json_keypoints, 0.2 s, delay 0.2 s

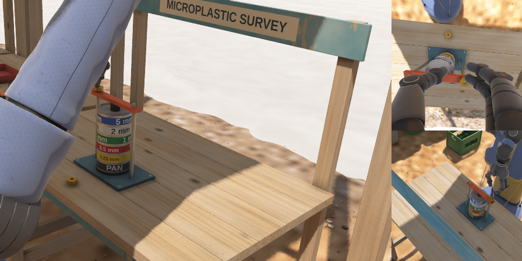R 619 208 293, 0 0 -100, 4 100 0, 39, tips 0 -31 177, 15 30 178, -15 30 178. Base. Camera -196 -837 652, 74 58 -36, 64 -76 9
{"arm": {"points": [618.8, 207.6, 413.0, 617.3, 178.6, 293.0, 619.9, 237.3, 293.1], "thumb": [0.0, -31.1, 176.6], "index": [15.2, 30.4, 177.9], "middle": [-15.2, 30.0, 178.0]}, "base": [0.0, 0.0, 0.000]}

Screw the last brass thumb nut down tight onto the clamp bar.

{"arm": {"points": [589.6, 193.1, 400.3, 601.8, 166.9, 280.1, 577.2, 220.5, 280.4], "thumb": [0.0, -31.0, 176.7], "index": [15.2, 30.0, 177.8], "middle": [-15.2, 30.4, 178.0]}, "base": [-0.1, 0.1, 0.000]}
